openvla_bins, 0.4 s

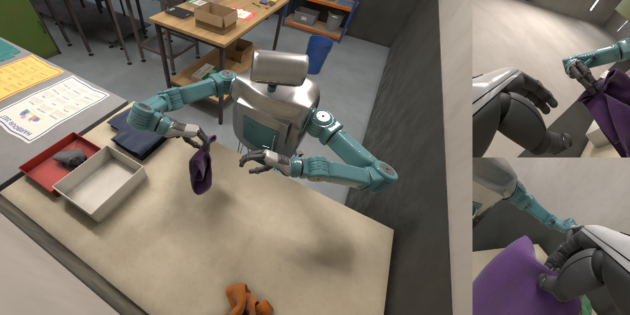R -125 -36 794, 37 61 70, 92 -15 -36, 4, tips 18 42 122, 20 61 126, 4 60 124. L 39 30 739, -83 31 46, 55 53 64, 43, tips 15 -18 124, 21 -76 125, 4 -76 125. Base. Camera 1684, 7 -61 -79

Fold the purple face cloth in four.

128 127 127 128 129 129 0 128 128 128 128 128 128 128 128 128 127 129 128 131 128 125 115 128 128 128 128 128 128 128 128 128 128 128 128
